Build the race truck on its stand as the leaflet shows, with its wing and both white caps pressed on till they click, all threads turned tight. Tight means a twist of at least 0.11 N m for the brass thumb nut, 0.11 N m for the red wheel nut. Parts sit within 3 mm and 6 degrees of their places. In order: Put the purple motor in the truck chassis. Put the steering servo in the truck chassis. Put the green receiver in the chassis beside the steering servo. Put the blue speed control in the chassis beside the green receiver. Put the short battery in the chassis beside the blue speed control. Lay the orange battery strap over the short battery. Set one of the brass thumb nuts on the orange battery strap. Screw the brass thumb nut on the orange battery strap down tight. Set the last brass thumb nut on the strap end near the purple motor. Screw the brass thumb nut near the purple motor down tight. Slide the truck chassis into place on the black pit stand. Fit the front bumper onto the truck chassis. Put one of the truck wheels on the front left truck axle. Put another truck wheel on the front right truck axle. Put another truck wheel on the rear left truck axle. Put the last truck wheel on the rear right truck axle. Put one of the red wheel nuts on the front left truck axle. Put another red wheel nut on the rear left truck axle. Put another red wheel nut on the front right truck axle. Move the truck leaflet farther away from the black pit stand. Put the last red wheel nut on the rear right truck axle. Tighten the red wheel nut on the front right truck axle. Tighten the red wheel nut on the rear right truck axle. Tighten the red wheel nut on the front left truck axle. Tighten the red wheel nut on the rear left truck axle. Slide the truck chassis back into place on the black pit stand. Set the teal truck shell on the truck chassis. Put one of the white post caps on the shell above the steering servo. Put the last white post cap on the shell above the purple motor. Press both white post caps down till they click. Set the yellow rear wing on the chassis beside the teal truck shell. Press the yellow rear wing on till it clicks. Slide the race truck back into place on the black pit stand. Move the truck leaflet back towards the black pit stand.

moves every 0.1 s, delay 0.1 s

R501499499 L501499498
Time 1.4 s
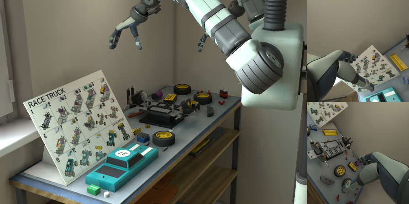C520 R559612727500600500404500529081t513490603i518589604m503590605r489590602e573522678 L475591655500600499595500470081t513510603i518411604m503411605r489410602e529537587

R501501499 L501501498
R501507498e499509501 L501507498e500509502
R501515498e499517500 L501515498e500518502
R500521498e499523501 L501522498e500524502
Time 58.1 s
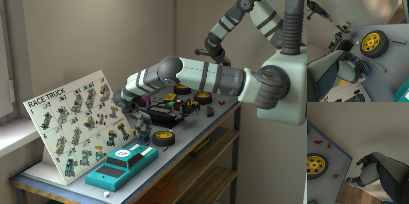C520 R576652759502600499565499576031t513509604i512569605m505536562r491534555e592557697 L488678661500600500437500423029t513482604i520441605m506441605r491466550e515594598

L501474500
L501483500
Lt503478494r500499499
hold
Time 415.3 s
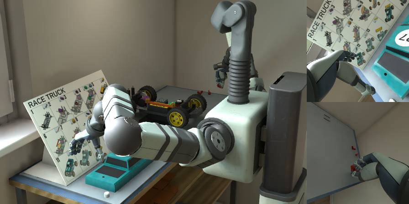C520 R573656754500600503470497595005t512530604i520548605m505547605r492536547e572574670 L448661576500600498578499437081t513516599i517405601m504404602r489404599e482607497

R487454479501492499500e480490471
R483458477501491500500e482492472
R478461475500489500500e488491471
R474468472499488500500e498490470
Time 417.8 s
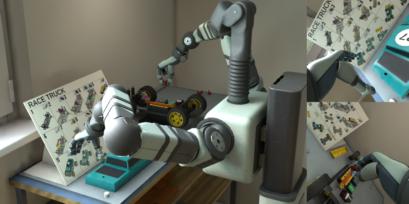C520 R510636689500600500405500532005t512530604i520548605m505547605r492536547e561567626 L448661576500600498578499437081t513516599i517405601m504404602r489404599e482607497

R502500501
hold
R502500501
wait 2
B500498500
B500490500
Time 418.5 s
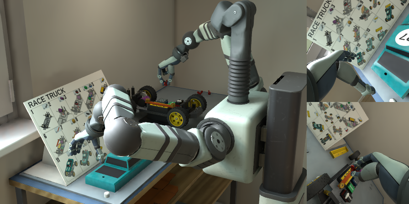C520 R510636689500600500405500532005t512530604i520548605m505547605r492536547e561567626 L448661576500600498578499437081t513516599i517405601m504404602r489404599e482607498

B500476501
B500462501
B500450501
B500442501
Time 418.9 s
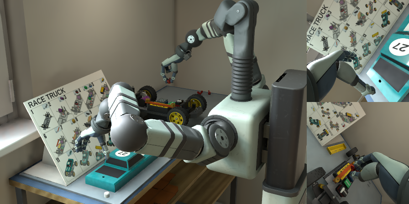C520 R517636701500600500405500532005t512530604i520548605m505547605r492536547e568567639 L455661588500600498578499437081t513516599i517405601m504404602r489404599e489607510

B501437501
B501437501
B501439501
B500446501
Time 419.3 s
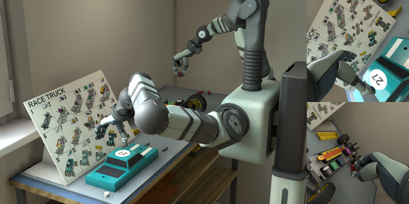C520 R528636721500600500405500532005t512530604i520548605m505547605r492536547e577567656 L466661608500600498578499437081t513516599i517405601m504404602r489404599e499607527

B500456501
B500467501
B500482501
L499501496501500500500
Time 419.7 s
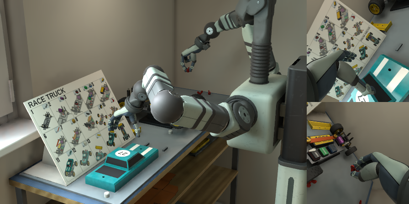C520 R537637738500600499405500531005t512530604i520548605m505547605r492536547e587567674 L475660624500600498578499438081t513516599i517405601m504404602r489404599e509607545

L499501496
hold
hold
hold
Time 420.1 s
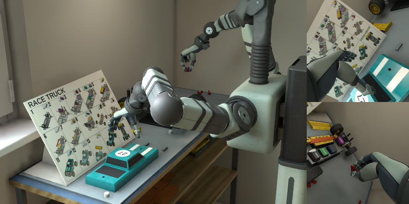C520 R535636736500600500405500531005t512530604i520548605m505547605r492536547e587567674 L474661622500600499578499438081t513516599i517405601m504404602r489404599e509608544

hold
hold
hold
R496501503496499498500
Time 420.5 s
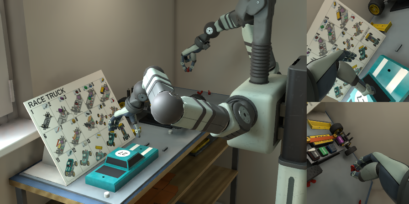C520 R536636736500600500405500531005t512530604i520548605m505547605r492536547e587567674 L474661623500600499578499438081t513516599i517405601m504404602r489404599e509607544

R491503506491498496500
R486505510486496495500
R483506512484495494500
R481507512483495493500
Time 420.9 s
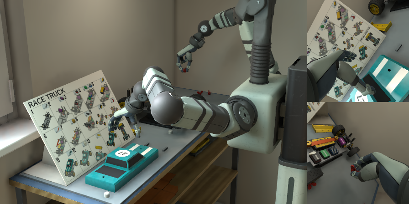C520 R530638739508598483404512525005t512530604i520548605m505547605r492536547e585568690 L474661623500600499578499438081t513516599i517405601m504404602r489404599e509607544

R481507511483496493500
R481506511482497494500
R483504510482498495500
R487504510482500497500
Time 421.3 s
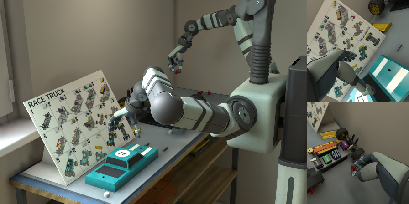C520 R522640743519589459405527516005t512530604i520548605m505547605r492536547e584576714 L474661623500600499578499438081t513516599i517405601m504404602r489404599e509608544

R489503508481502498500
R491503507481503499500
R493503506481504500500
R494503505482506500500
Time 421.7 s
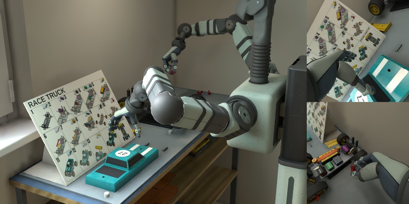C520 R518641745519575436406533511005t512530604i520548605m505547605r492536547e587590734 L474661623500600499578499438081t513516599i517405601m504404602r489404599e510608544

R494503505482507500500
R494503505483508500500
R495504505483510500500
R495504504484511500500
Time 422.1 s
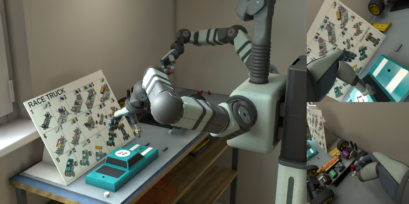C520 R515642747510556418408537513005t512530604i520548605m505547605r492536547e591603744 L474661623500600499578499438081t513516599i517405601m504404602r489404599e510608544

R495504503485511500500
R495504502485512500500
R495505503485513499500
R495505503486513499500
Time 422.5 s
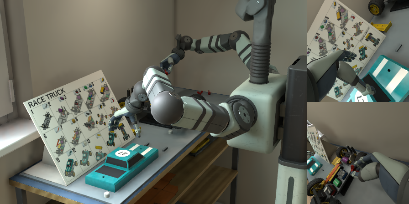C520 R512643749496536407411541520005t512530604i520548605m505547605r492536547e594608748 L474661623500600499578499438081t513516599i517405601m504404602r489404599e509608544

R494505503486513499500
R493506504486514499500
R492507504487514499500
R491510505488514499500
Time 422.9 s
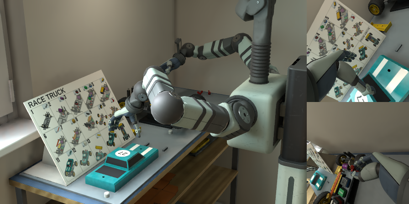C520 R509645750480519404416547527005t512530604i520548605m505547605r492536547e597611750 L474661623500600499578499438081t513516599i517405601m504404602r489404599e509608544

R489514505488515499500
R486519506488515499500
R484523507488515499500
R483527506489513499500
